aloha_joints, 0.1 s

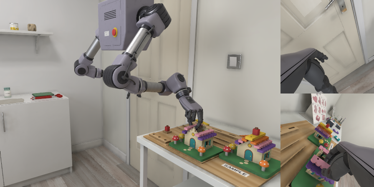R joints -47 3 128 -37 -84 97, 134 -390 910, 1 -2 -100, -1 -100 2, 17, tips 15 31 124, 22 62 126, 5 63 125, -12 42 56, -28 39 51. L joints -32 33 119 15 -48 21, 329 387 892, 0 1 -100, -100 0 0, 96, tips 15 12 123, 26 -105 124, 5 -106 125, -16 -106 122, -40 -102 103. Torso joints 575. Base. Camera -634 -1008 1237, 58 79 -18, 81 -59 1
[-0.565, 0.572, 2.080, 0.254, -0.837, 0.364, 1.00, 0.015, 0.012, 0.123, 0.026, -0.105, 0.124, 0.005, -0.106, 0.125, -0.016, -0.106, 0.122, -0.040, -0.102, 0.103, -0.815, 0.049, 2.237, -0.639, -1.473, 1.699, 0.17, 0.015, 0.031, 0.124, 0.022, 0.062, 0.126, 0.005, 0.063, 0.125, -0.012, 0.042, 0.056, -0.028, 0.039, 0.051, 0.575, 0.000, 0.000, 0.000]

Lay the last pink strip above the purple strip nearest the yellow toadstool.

[-0.565, 0.573, 2.080, 0.254, -0.837, 0.365, 1.00, 0.015, 0.012, 0.123, 0.026, -0.105, 0.124, 0.005, -0.106, 0.125, -0.016, -0.106, 0.122, -0.040, -0.102, 0.103, -0.815, 0.052, 2.227, -0.638, -1.466, 1.706, 0.02, 0.016, 0.040, 0.123, 0.021, 0.057, 0.125, 0.005, 0.059, 0.124, -0.012, 0.042, 0.056, -0.027, 0.039, 0.051, 0.575, 0.000, 0.000, 0.000]
